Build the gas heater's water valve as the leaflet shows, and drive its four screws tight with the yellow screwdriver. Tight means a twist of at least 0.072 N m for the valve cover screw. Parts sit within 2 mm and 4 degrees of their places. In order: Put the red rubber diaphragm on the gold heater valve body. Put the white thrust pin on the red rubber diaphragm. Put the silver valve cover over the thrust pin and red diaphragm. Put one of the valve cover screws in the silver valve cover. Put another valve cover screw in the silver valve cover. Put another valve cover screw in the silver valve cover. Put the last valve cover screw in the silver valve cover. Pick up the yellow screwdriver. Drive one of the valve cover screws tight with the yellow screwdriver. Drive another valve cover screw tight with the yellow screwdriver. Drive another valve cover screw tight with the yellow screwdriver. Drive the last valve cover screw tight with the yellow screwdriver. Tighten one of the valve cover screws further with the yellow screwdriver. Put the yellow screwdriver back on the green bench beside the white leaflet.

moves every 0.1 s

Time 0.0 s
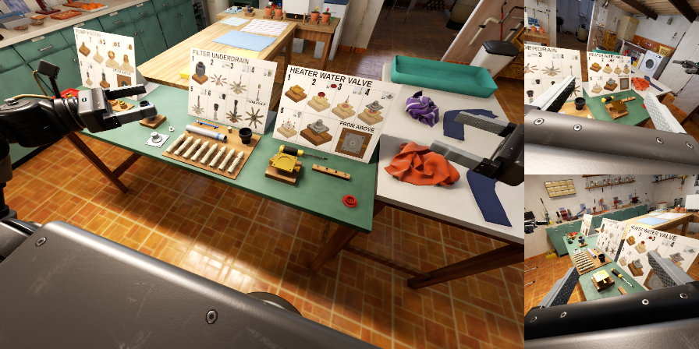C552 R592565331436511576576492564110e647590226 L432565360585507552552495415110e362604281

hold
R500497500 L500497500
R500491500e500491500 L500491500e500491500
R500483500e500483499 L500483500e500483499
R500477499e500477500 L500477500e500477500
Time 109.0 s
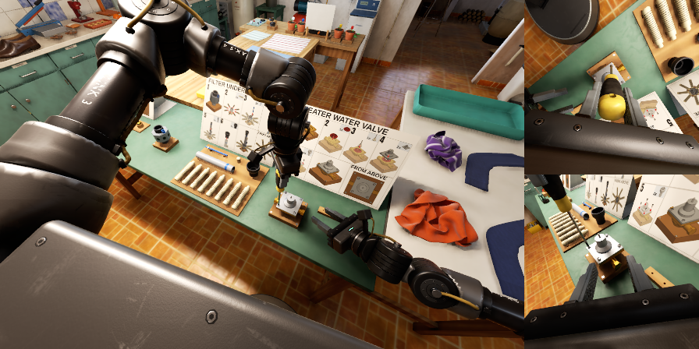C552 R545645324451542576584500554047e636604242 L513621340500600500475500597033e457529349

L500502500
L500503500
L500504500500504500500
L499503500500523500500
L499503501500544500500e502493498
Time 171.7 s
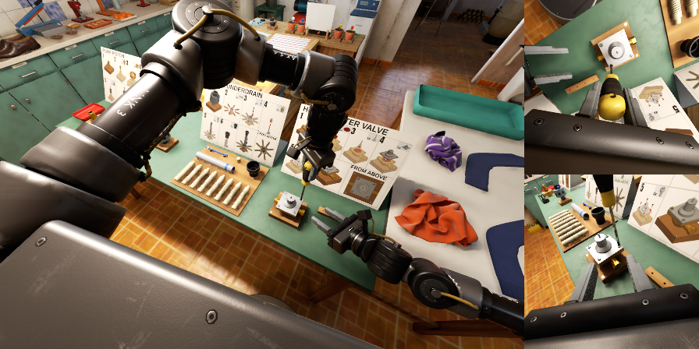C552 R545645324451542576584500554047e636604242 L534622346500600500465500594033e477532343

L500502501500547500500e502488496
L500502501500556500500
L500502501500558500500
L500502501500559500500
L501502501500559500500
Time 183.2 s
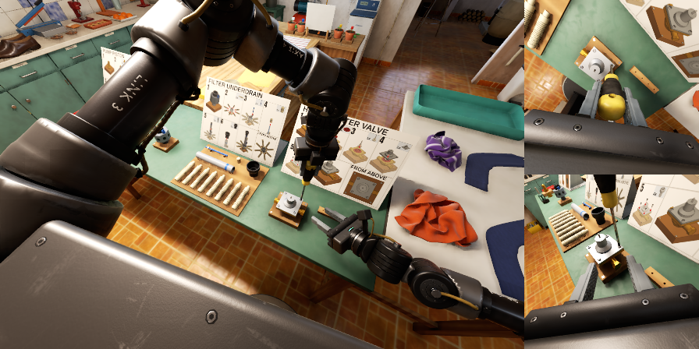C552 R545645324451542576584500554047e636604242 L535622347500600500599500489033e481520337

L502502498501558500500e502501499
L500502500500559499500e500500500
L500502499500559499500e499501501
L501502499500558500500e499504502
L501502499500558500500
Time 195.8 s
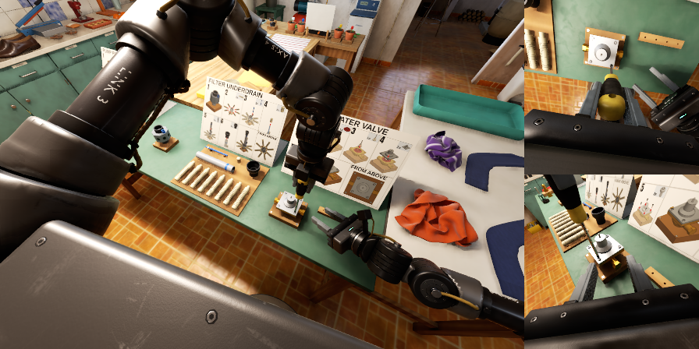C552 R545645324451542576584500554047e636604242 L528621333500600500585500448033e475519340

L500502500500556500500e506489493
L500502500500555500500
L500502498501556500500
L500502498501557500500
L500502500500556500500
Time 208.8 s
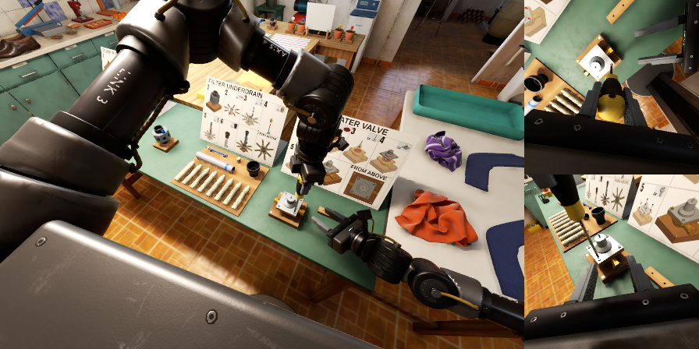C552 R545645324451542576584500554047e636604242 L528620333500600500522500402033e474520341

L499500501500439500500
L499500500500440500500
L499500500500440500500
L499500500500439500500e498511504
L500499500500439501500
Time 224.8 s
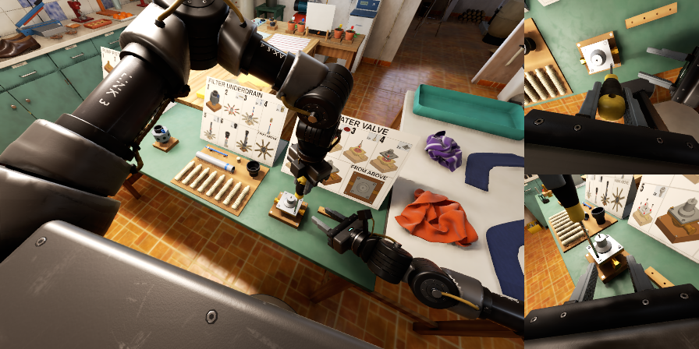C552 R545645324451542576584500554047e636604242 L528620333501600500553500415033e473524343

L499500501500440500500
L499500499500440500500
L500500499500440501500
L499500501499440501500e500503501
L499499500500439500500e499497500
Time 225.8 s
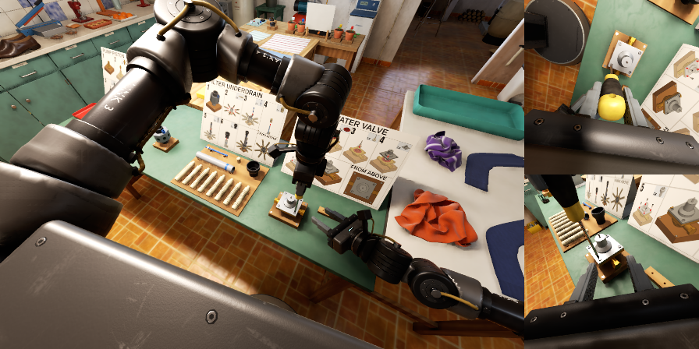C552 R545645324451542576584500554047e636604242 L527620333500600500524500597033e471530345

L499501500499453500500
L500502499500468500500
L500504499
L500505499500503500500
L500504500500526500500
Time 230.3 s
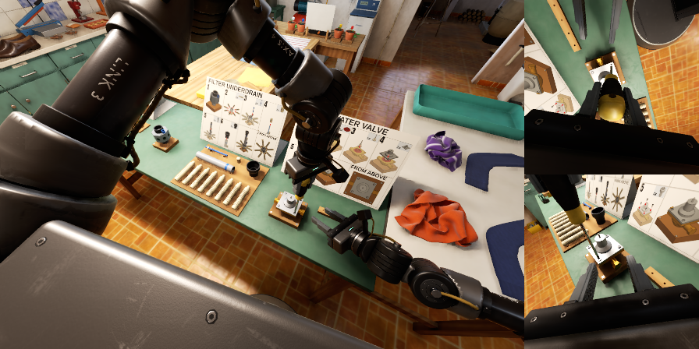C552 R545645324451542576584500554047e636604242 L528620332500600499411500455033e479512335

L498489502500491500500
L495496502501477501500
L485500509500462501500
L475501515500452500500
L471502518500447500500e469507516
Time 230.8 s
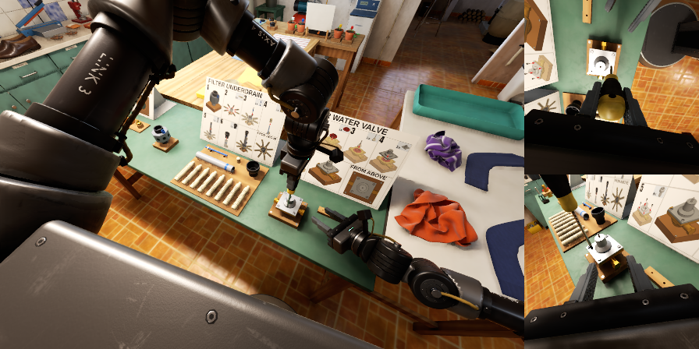C552 R544645324451542576584500554047e635604242 L520619337500600500453500412033e471512339

L473503515500448500500e474506512
L483502510500457500500
L494501503500469500500
L501500499501483501500
hold
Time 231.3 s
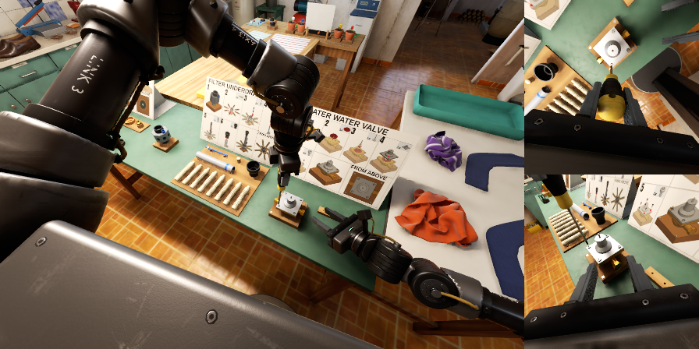C552 R545645324451542576584500554047e636604242 L515620340500600500510500401033e463515343

hold
hold
hold
L500500500
L501502500
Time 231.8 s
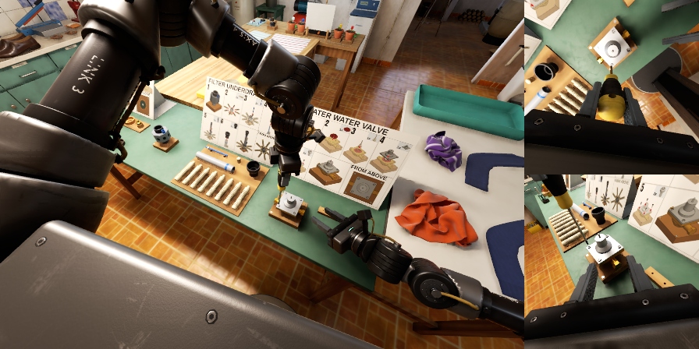C552 R545645324451542576584500554047e636604242 L515620340500600500510500401033e464515343

L501505499
L501506499500501500500
L499506499500504499500
L498504499500510499500
L500503499500519500500
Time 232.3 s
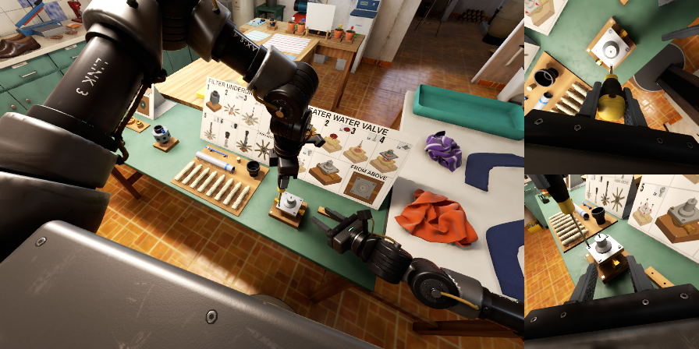C552 R545645324451542576584500554047e636604242 L515622340500600500499500400033e464517343

L500503500500519500500
L500503500500510500500
hold
hold
hold
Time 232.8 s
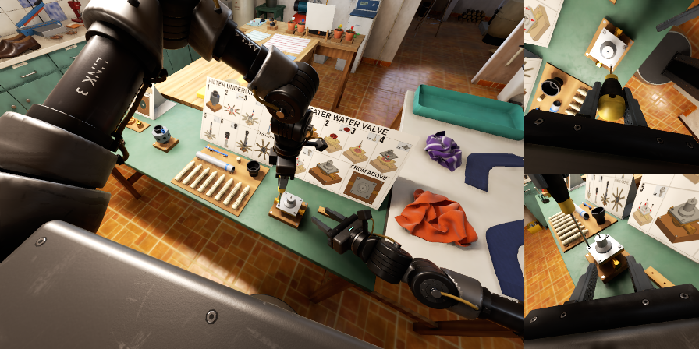C552 R545645324451542576584500554047e636604242 L515622340500600500486500401033e464516343

hold
L500503500500506500500
L500503500500512500500
L500503500500517500500
L500503500500520500500e504497497
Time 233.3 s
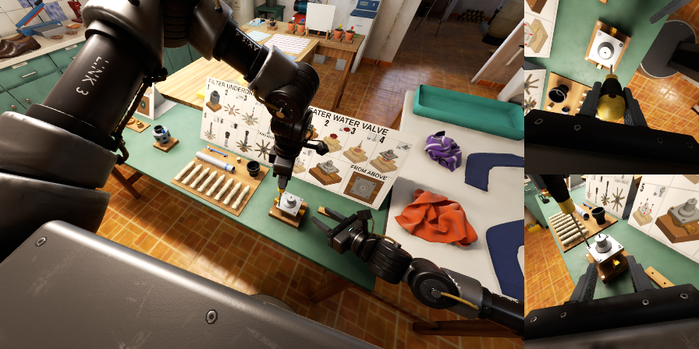C552 R545645324451542576584500554047e636604242 L515622340500600500468500405033e465515343

L500503500500521500500
L500503500500522500500
L500503500500522500500e498505503
L500503500500522500500
L498503501499522499500
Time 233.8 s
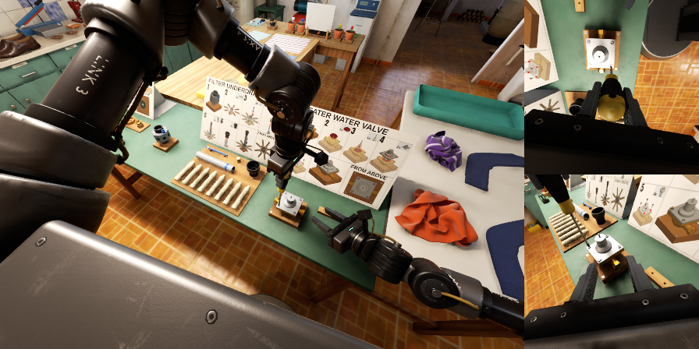C552 R545645324451542576584500554047e636604242 L515622339499600500433500426033e466514342

L498503500500522499500
L500503500500521500500
L499503500500521500500
L500503500500516500500
L500503500500511500500
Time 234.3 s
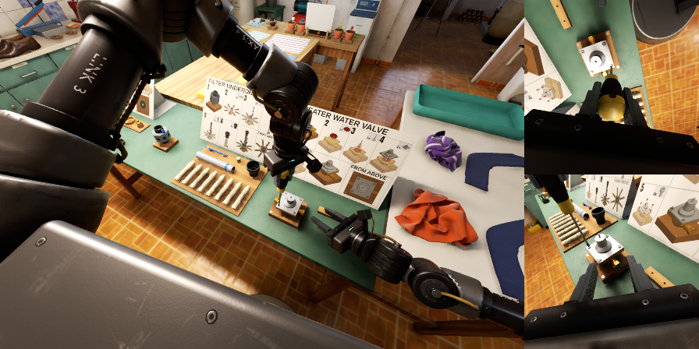C552 R545645324451542576584500554047e636604242 L514622339500600500413500450033e465513342

L500503500500508500500
L500500500500498500500
hold
hold
hold
hold
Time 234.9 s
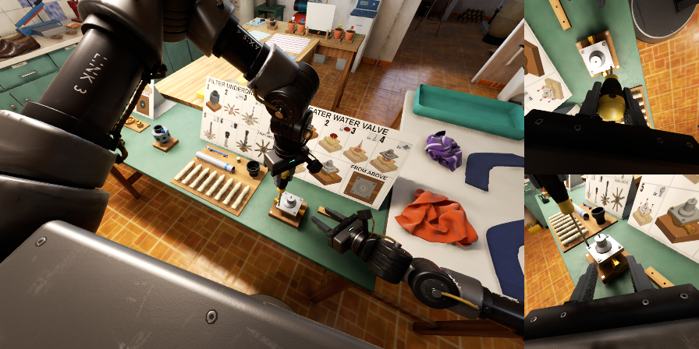C552 R545645324451542576584500554047e636604242 L515622339500600500413500451033e466513341

L500489500
L500479501499499498500
L503476497497494491500
L508481491495489484500
L511491489492485478500
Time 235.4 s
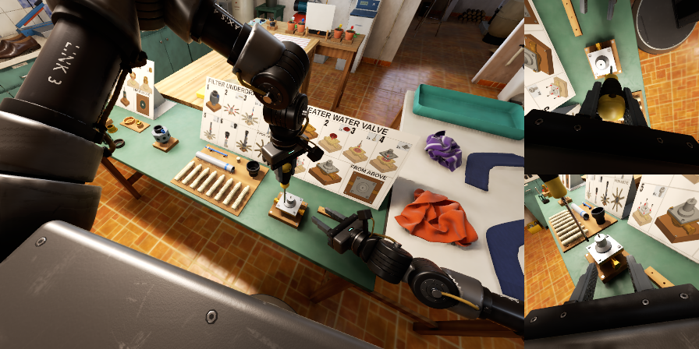C552 R545645324451542576584500554047e635604242 L516613338512599497417508444033e455510342

R498498500500499500500 L512501489489483474500
R497487501499492499500 L514506488486482473500e443541519
R495474500499484498500 L513507488484483473500e445549515
R494462499498478498500 L513506487483484473500e447556511
R492456498498474499500 L513504487482485474500e450559506
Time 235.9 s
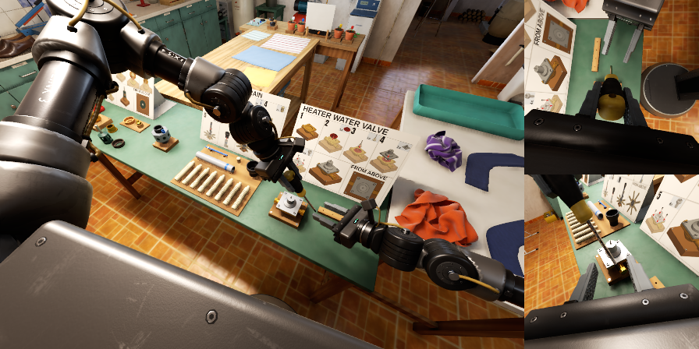C552 R542635324437544564571500570047e641592248 L523615331559579485448523418033e427532351

R493452497499471499500 L512503488480487475500e458564500
R493453496499471500500 L510504488479488475500e462565495
R493458497499473501500 L508504489481490477500e471558492
R492469498500477501500 L507502492483493481500
R492491499500485501500 L506502494486495485500
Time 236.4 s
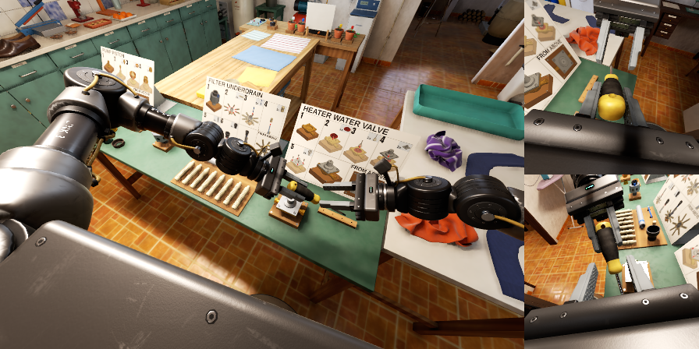C552 R539614322416544531535500594047e643571260 L528617326586545478471509405033e411561349

R491511501500492501500 L505501495490497489500
R492518501 L502502497494498493500
R494516501500499500460
R497509500500500500460 L500500499
R499504500500500500460 L500499499
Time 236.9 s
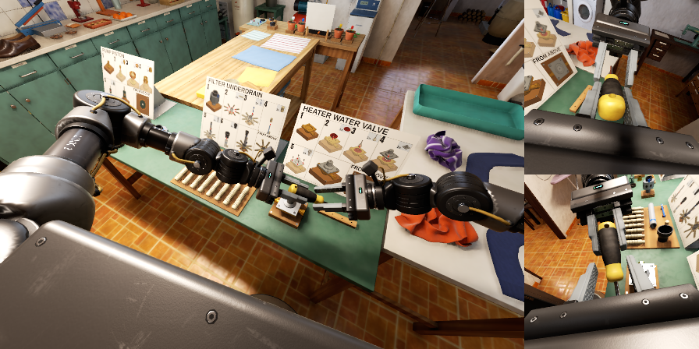C552 R535619323413544521524500597043e640575264 L530617324593530477476500403033e408570347

R500501500500500500460
R500500499500500500472
hold
hold
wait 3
L500499500500499500517
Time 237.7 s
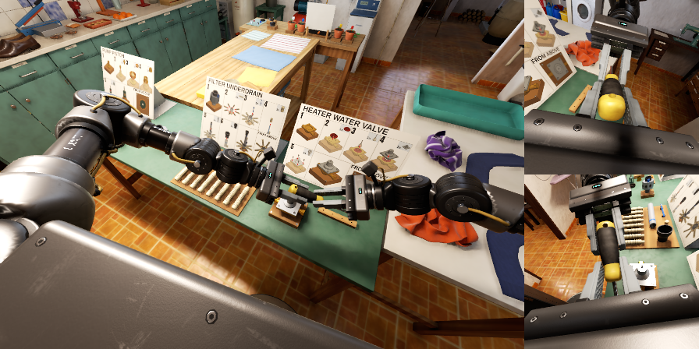C552 R535619323413543522524500597026e640575264 L530617324592530476475500403033e408569347

hold
R500500500
L500500500500500500500
L494499501
L483495504
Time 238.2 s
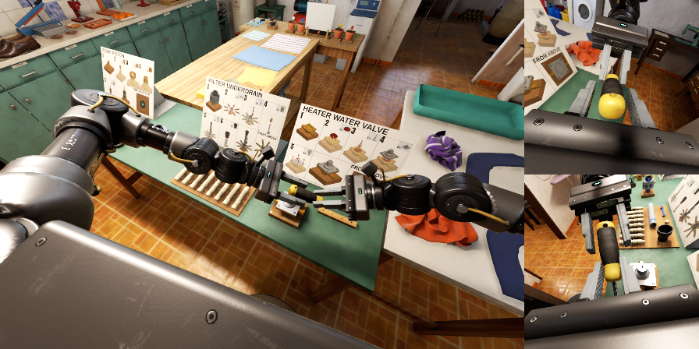C552 R535619323413543522524500597026e639575264 L528616324592530477476500403050e407569347

L472491506
L465488508
R500506506500501498500 L465489508
R503517517499502496500 L469490507e470486486
R505528528498502495500 L475492506e476487488
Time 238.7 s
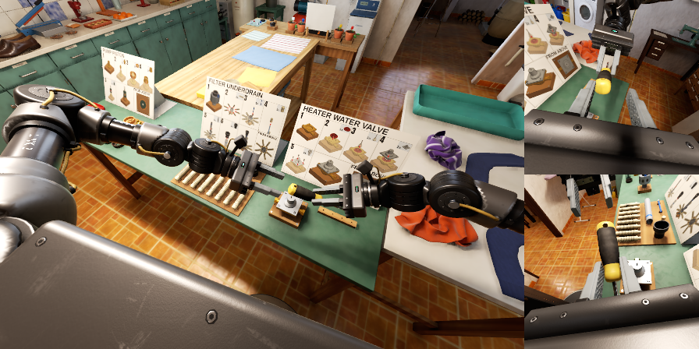C552 R536624328415547522526501597026e638576266 L511611329593530477476500403050e391563340

R506535535498502494500 L482494505
R507540539498503493500 L488496504
R507540539498504492500 L494498502
R507539539498504492500
R507539539498504492500
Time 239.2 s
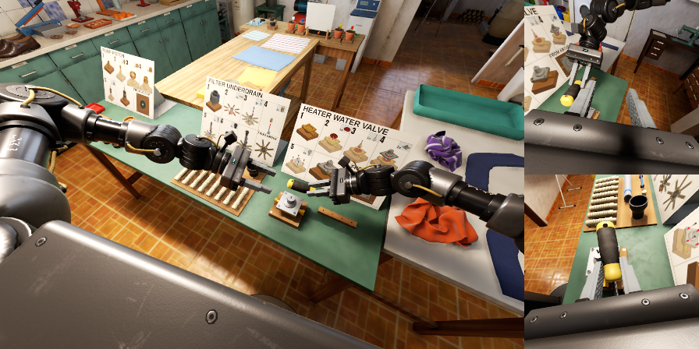C552 R539645348422558524531501595026e626580279 L507609330593530477476500403050e385560337

R507540539498504492500
R507540537498504493500
R506539532499504494500
R504538522500503495500
R503532512500502497500
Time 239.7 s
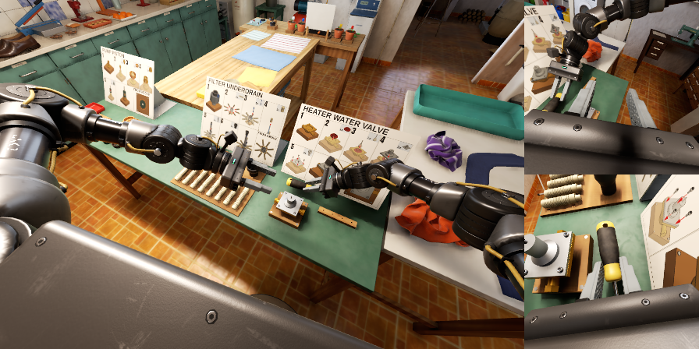C552 R542666364430566526536501593026e608587291 L507610330593530477476500403050e385560337

R502526504
R501516501
R500507500
hold
R500500499
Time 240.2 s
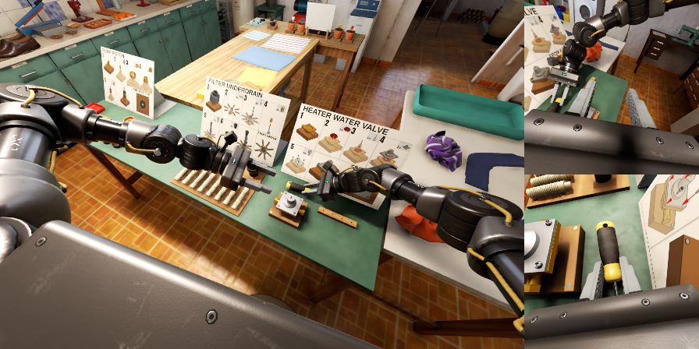C552 R543672365431567527536500593026e602591292 L507610330593530477476500403050e385560337

hold
R500501500
R500503500
R500505500
R500504500
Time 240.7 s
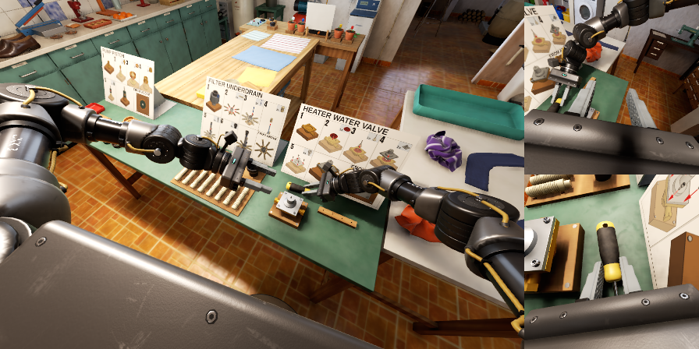C552 R543673365430566527536501593026e602592292 L507609330593530477476500403050e385560337

R500500500
hold
hold
hold
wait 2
R500500500500500500515
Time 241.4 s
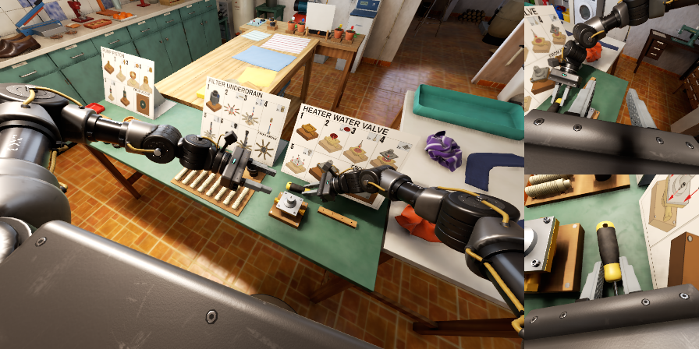C552 R543673365430567527536500593026e602591292 L507610330593530477476500403050e385560337

hold
hold
hold
R500497500
R501486499
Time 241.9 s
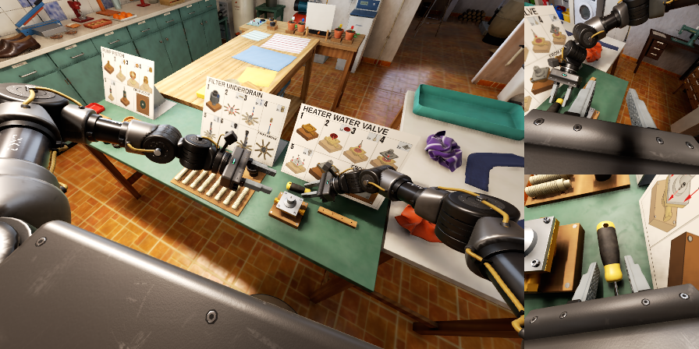C552 R543673365430567527536500593041e602591292 L507610330593530477476500403050e385560337

R504475498
R509468497
R511466496
R513467495
R514471494
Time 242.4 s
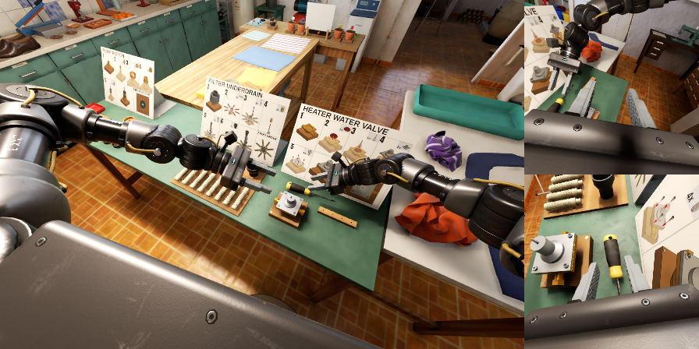C552 R547657363431567527537500593041e613582289 L507609330593530477476500403050e385560337

R513478495
R509484496
R505491498
hold
hold
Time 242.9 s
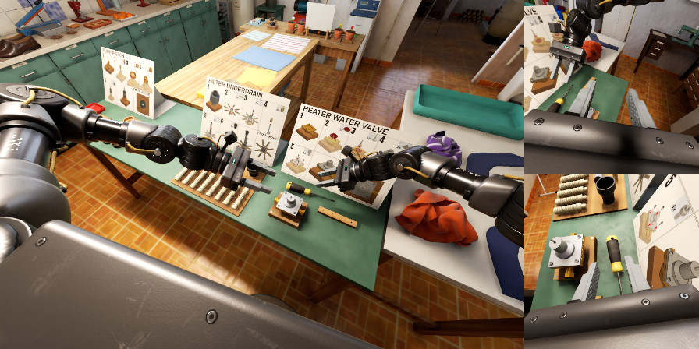C552 R551649361430567527537500593041e619577287 L507610330593530477476500403050e385560337

hold
hold
hold
R500500500
hold
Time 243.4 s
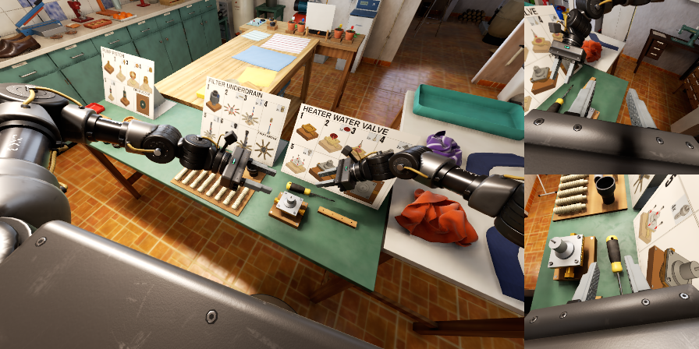C552 R551649362430567527536500593041e619577287 L507610330593530477476500403050e385560337

hold
hold
hold
hold
hold
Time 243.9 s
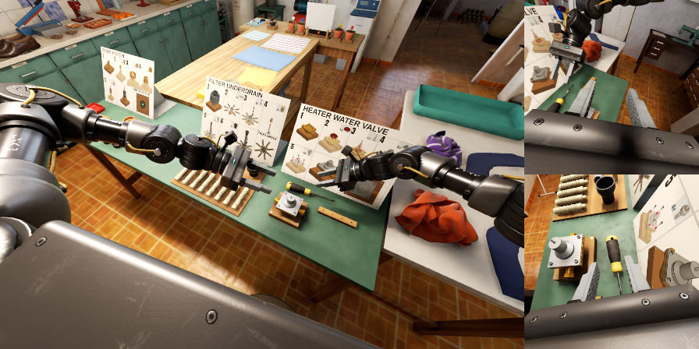C552 R551650362430567527536500593041e619577287 L507610330593530477476500403050e385560337

done
